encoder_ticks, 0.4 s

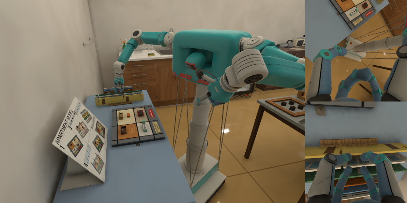R joints 36 92 -76 96 -97 42 -88, 345 -584 121, 13 -7 -99, 28 -95 10, 29, tips 0 -21 123, 21 0 123, 0 21 123, -21 0 123. L joints 59 65 -39 80 -59 99 -77, 462 302 396, -22 -61 -76, -25 -72 65, 72, tips 0 102 102, 33 0 123, 0 17 79, -33 0 123. Torso joints 574. Base. Camera 965 590 681, -57 -68 -46, -76 65 -2
2459,3099,1184,3143,945,2527,1041,29,0,-21,123,21,0,123,0,21,123,-21,0,123,2716,2787,1600,2961,1381,3171,1168,72,0,102,102,33,0,123,0,17,79,-33,0,123,574,0,0,2048

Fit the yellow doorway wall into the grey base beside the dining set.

2432,3035,1173,3078,918,2489,1041,29,0,-21,123,22,0,123,0,22,123,-22,0,123,2716,2787,1600,2961,1381,3171,1168,72,0,102,102,33,0,123,0,17,79,-33,0,123,574,0,0,2048
